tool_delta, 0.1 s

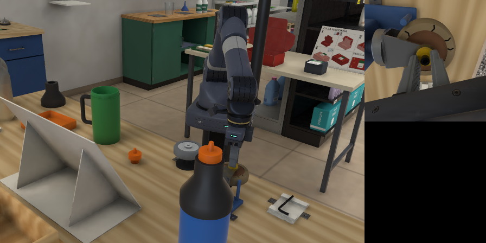R 179 525 932, 0 100 0, 32 0 95, 18. Base. Camera 1438, 2 40 92, 100 -5 0

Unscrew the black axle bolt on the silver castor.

R500500500500500555500 B500500500
